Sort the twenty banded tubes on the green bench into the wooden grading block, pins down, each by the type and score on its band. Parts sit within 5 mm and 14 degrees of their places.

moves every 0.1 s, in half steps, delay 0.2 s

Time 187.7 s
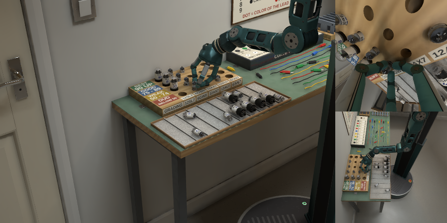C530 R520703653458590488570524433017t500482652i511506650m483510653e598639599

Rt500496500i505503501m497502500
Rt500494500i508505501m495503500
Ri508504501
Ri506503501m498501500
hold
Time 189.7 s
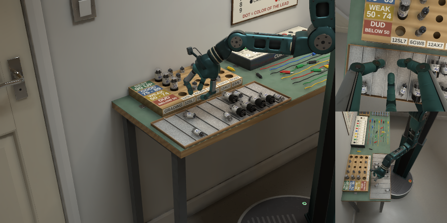C530 R517694615474593527594518530034t500474652i522512652m478513652e613638593

R503512409540444485500
R505514408540444485500
R505514408540444485500
R508516409540446485500
R511518411540448485500
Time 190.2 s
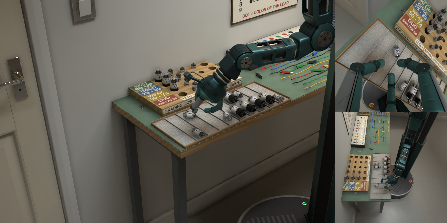C530 R518696591466582546566486574034t500474652i522512652m478513652e611638600

R512520432530460488500
R509518462515478493500
R506514487504492495500
hold
R500502500
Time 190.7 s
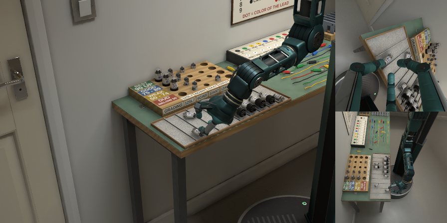C530 R520701574455571554535459584034t500474652i522512652m478513652e603639599

R498500501498500501500
hold
R500500500
R496508505t500501500
R489522513t500503499i496498499m504498499
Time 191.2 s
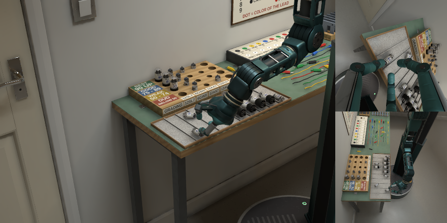C530 R520701574455571553535459584034t500474652i522512652m478513652e603639599

R485534518499500498500t500502500i499500500m501499500
R484538517m501499500
R486532516t500504499i496498498m505497498
R491524512t500499500i501500500m500500501
R495514508t500502499i497498499m503498499
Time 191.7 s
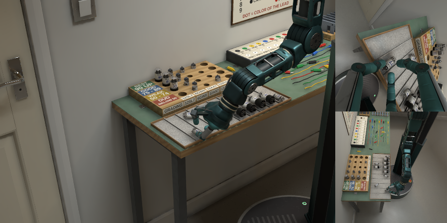C530 R517708578455572553535459584030t500477652i520512652m480512652e601639598

R498506501t500500501i501501502m499501501
Rt500501500i500500501m502499499
Rt500504499i496498498m506497498
Rt500500501i500500501m499501501
Rt500499501
